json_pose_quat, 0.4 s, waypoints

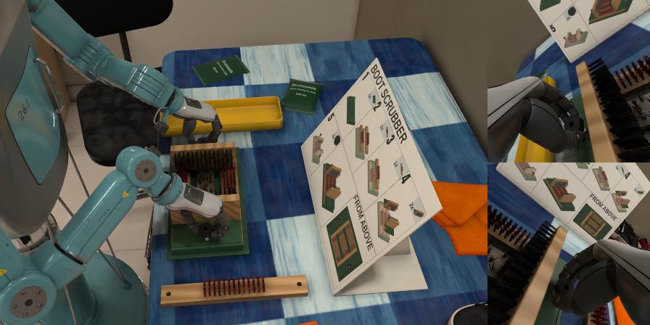R 441 -129 814, 0 1 -100, 98 -18 0, 22, tips 15 28 124, 24 63 126, 6 65 125. L 440 129 815, 0 0 -100, -95 -32 0, 21, tips 15 -28 124, 24 -63 125, 6 -64 125. Base. Camera 488 -765 1677, 4 69 -73, 100 -7 -2
{"right": {"position": [0.441, -0.129, 0.814], "rotation": [0.002, -0.768, -0.641, -0.002], "gripper": 0.022, "thumb": [0.015, 0.028, 0.124], "index": [0.024, 0.063, 0.126], "middle": [0.006, 0.065, 0.125]}, "left": {"position": [0.440, 0.129, 0.815], "rotation": [0.001, 0.813, -0.583, -0.001], "gripper": 0.021, "thumb": [0.015, -0.028, 0.124], "index": [0.024, -0.063, 0.125], "middle": [0.006, -0.064, 0.125]}, "base": [0.000, 0.000, 0.000]}

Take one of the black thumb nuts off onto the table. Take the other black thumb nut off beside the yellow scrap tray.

{"right": {"position": [0.441, -0.130, 0.825], "rotation": [0.001, -0.679, -0.734, -0.002], "gripper": 0.007, "thumb": [0.016, 0.034, 0.122], "index": [0.023, 0.060, 0.125], "middle": [0.006, 0.061, 0.124]}, "left": {"position": [0.440, 0.129, 0.826], "rotation": [-0.001, 0.709, -0.705, -0.001], "gripper": 0.006, "thumb": [0.016, -0.038, 0.122], "index": [0.023, -0.057, 0.123], "middle": [0.006, -0.060, 0.123]}, "base": [0.000, 0.000, 0.001]}
